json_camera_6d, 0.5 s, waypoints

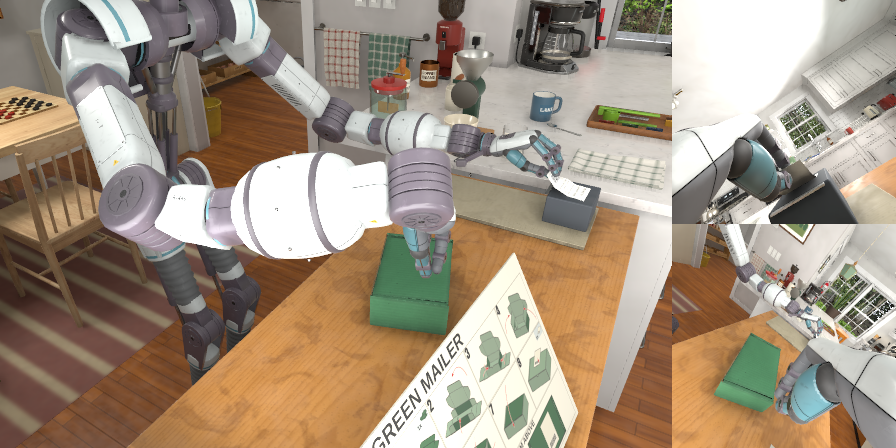R 153 68 874, 10 81 57, 39 -56 73, 0, tips 21 50 153, 30 65 155, 6 63 154. L 558 -136 1342, 72 69 -10, -44 57 69, 0, tips 21 -51 152, 30 -65 154, 6 -65 155. Base. Camera 725, -2 -85 -52
{"right": {"position": [0.153, 0.068, 0.874], "rotation": [-0.915, -0.154, 0.373, 0.392, -0.561, 0.729], "gripper": 0.000, "thumb": [0.021, 0.050, 0.153], "index": [0.030, 0.065, 0.155], "middle": [0.006, 0.063, 0.154]}, "left": {"position": [0.558, -0.136, 1.342], "rotation": [-0.538, 0.451, -0.712, -0.444, 0.567, 0.694], "gripper": 0.000, "thumb": [0.021, -0.051, 0.152], "index": [0.030, -0.065, 0.154], "middle": [0.006, -0.065, 0.155]}, "base": [0.000, 0.000, 0.000]}

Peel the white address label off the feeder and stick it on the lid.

{"right": {"position": [0.153, 0.068, 0.874], "rotation": [-0.915, -0.155, 0.373, 0.392, -0.562, 0.729], "gripper": 0.000, "thumb": [0.022, 0.052, 0.152], "index": [0.030, 0.062, 0.154], "middle": [0.006, 0.063, 0.153]}, "left": {"position": [0.581, -0.189, 1.289], "rotation": [-0.541, 0.445, -0.714, -0.539, 0.468, 0.700], "gripper": 0.000, "thumb": [0.024, -0.068, 0.145], "index": [0.029, -0.051, 0.148], "middle": [0.006, -0.057, 0.151]}, "base": [0.000, 0.000, 0.000]}
